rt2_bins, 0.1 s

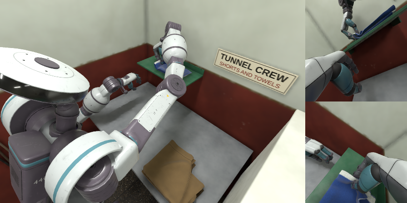R 874 163 394, -3 -17 -99, 14 98 -17, 1, tips 23 40 155, 32 63 155, 6 60 154. L 693 244 240, 54 5 -84, -84 -8 -54, 38, tips 21 -29 154, 30 -87 155, 6 -87 154. Base. Camera 14 -472 952, 58 47 -67, 64 -77 0

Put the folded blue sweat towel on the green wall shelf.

0 128 128 128 128 128 128 255 128 128 128 128 128 128 128 128 128 128 128 128 128 128 128 174 128 128 128 128 128 128 128 128 128 128 128 128
